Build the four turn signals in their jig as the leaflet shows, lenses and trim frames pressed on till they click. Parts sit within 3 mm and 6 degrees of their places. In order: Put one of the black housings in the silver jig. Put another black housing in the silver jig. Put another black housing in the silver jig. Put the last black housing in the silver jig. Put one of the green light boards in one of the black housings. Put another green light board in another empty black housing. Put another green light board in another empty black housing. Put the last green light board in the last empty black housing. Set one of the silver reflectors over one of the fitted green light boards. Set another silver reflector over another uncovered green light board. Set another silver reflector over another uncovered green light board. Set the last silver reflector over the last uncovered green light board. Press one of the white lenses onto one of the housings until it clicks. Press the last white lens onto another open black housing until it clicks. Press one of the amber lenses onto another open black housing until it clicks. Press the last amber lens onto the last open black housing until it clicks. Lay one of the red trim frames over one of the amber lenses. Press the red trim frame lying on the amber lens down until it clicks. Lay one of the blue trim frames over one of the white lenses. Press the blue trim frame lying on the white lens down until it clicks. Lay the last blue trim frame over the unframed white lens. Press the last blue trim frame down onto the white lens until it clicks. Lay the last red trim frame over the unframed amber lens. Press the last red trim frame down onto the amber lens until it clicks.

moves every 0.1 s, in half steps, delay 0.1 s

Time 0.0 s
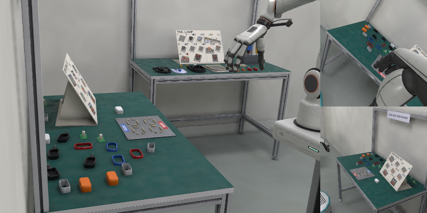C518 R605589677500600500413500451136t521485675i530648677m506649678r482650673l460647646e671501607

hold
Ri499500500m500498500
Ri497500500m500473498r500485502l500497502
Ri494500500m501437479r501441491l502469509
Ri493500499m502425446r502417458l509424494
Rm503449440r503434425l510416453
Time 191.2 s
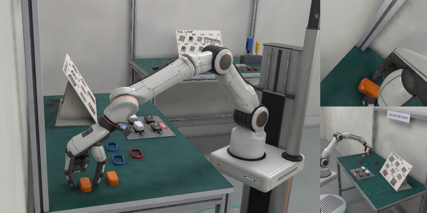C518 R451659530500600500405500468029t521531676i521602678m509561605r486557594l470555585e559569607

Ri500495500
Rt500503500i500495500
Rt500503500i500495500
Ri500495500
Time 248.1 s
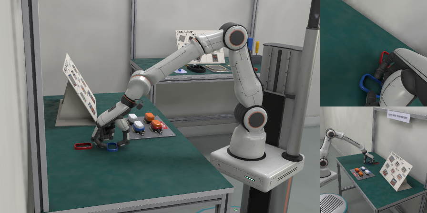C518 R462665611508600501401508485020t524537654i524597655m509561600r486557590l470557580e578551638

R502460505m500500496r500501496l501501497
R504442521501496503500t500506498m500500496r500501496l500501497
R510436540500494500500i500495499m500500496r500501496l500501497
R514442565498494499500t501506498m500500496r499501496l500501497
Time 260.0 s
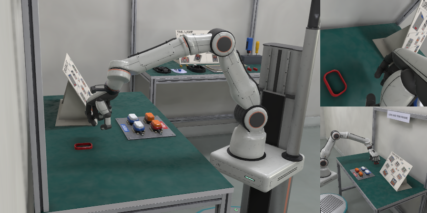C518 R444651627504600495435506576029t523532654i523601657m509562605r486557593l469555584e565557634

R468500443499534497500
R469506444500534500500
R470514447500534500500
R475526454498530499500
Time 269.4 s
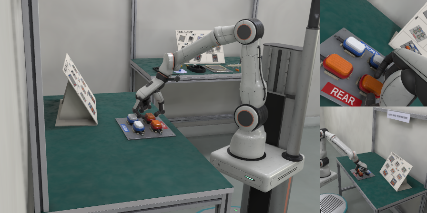C518 R496659689509600501405509470028t524533655i524599657m509564589r486560580l469559572e596547651

Ri500501499
hold
R501496498499500506500i499501500
R504490497498498515500r499500500l501500500
R505490498497498517500m500499502r499499501l501499501
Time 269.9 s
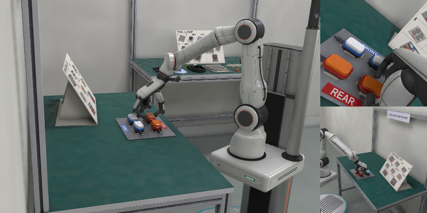C518 R496658689506600501405506470028t524533655i523600656m509564589r486560580l468559572e597547651

R503494499m500499507r499500505l501500502
R501498498501500503500m500499508r500499505l501497507
Rm500500509r500498510l501498505
R501500498500500500500m500499508l501498507
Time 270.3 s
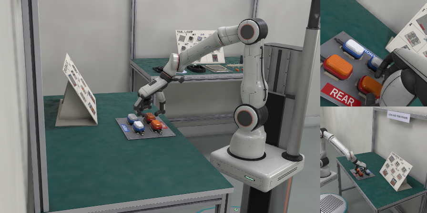C518 R496657689500600500405500469028t524533655i523600656m509563597r486559585l469557577e600546650

R500500500t500507500i500495500m500499507r500499507l501499507
hold
Ri500495500
Ri500495500
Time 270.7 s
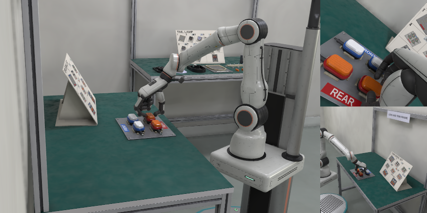C518 R496657689500600500405500469019t524539655i524596656m509562605r486557593l470555585e600546650

Ri500495500
Rt500498499i500499499
Rt500501498i500498498m500500498r500500498l501500498
Rt501504499i501496499m500500496r500500496l501500496
Rt501505499i501495499m500500495r500500496
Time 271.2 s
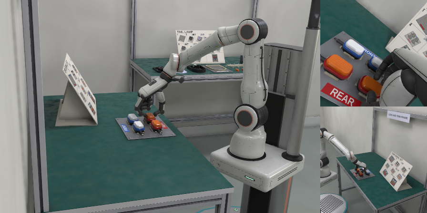C518 R496657689500600500405500469018t524538654i524593656m509562605r486557593l470555584e600546650

Rt500502500i500497500m500500495r500500496l501501496
Rt500502499i500496499m500500495r500500496l501501497
Rr500501496l500501497
R501506498t500503499m500501497l500501498
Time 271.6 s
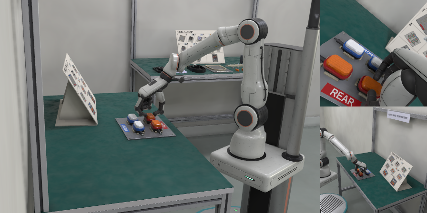C518 R496657689500600500405500469014t524541654i525591656m509562598r486557588l470556579e600546650

R503516499r500502498
R503526499i500497500
R503538499t500504500i500496500m500500499r499501499l500500499
R504542500i500496501m500500498r499501498l500501498
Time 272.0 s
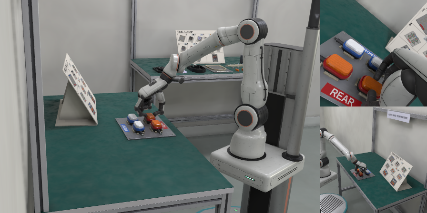C518 R496658689499600500405499469015t524540653i525590654m509563595r486559585l470557577e599546650

Rt500506501i500495501m500500497r500501497l500501497
R505538498m500501496r500501497
hold
Rm500501498r499501498l500501498
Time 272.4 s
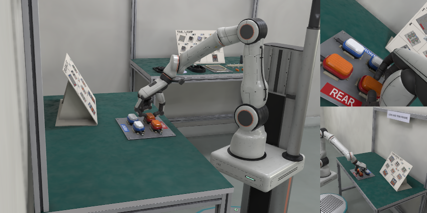C518 R496659689499600500405499470016t524540652i525590653m509563592r486560582l469558574e599546650

R505530498
R505514498
R504504500
R503500499
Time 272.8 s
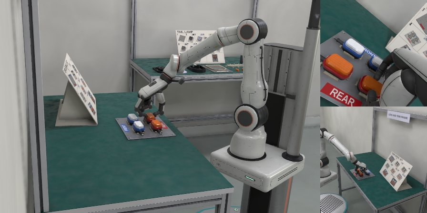C518 R496658689499600500405499469016t524540653i525590654m509564590r485560580l468559572e599546650

R503498499m500500499r500501499
Rt501505498
Ri501494498
hold
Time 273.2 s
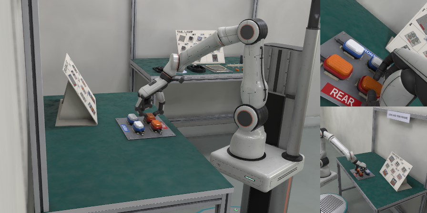C518 R496658689500600500405500469015t524541654i525591656m509564589r485561579l468559572e599546650

hold
R503500499t500503499i500497499
R503498499t500500501i500500501
R503496499t500499500i500501500
R500496500t500498500i500502500
R500494500t500497499i500502499
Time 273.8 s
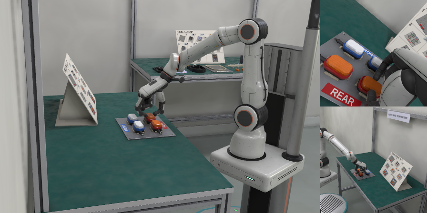C518 R496657689500600500405500469016t524541655i524592657m509564589r485561579l468559572e600546650

R500490500t500496500i500503500
R501474498t499492501i499508500m500498506r500498505l501498504
R500456500t499494500m500497510
R495436504m500498511r500498509l501497508
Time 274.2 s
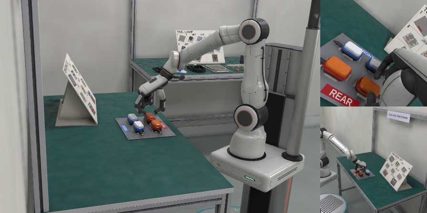C518 R496653689500600500405500469025t523534655i524598656m509562593r486560582l469558575e601546649

R489420512t500499500m500500509r500498507l500499505
R476420523r500501505l500500504
R465430533m500501503r500500503l501500502
R464448535m500500502r500500503l501500502
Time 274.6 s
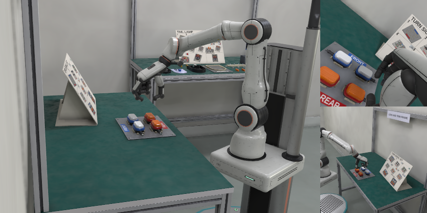C518 R492637693499600500405500469028t523532655i523601656m509562604r486559590l469557581e603546647

R471464532l501500502
R484482516r500499502l501500502
R494494506
Rl500499501
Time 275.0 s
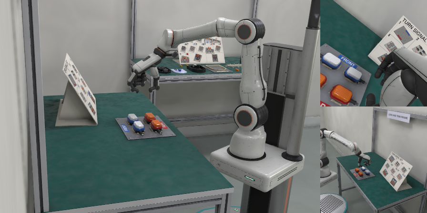C518 R487630698500600500405500469028t523532655i523601656m509561605r486557594l470556584e597547652

hold
hold
Rl501500500
hold
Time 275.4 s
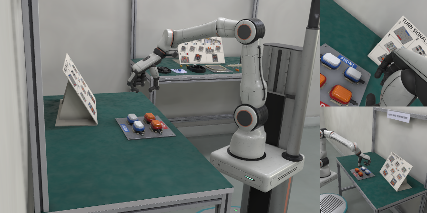C518 R487630698500600500405500469028t523532655i523601656m509561605r486557594l469555584e597547652

hold
hold
hold
hold
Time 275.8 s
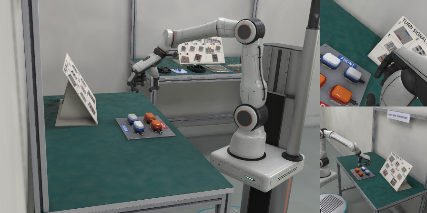C518 R487630698500600500405500469028t523532655i523601656m509561605r486557594l470555584e597547652

done
